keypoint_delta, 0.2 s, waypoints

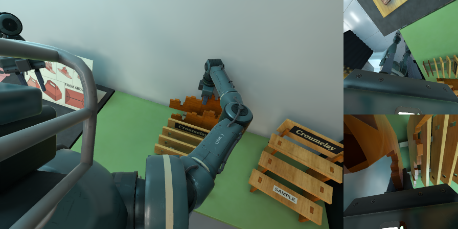R 230 669 640, 5 100 -1, -26 0 -96, 12. L -437 499 482, 10 94 -33, 86 8 50, 34. Base. Camera 859, 7 78 63, 100 -9 0

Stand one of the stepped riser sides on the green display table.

R471485504494501489502500511 L500500500 B500500500
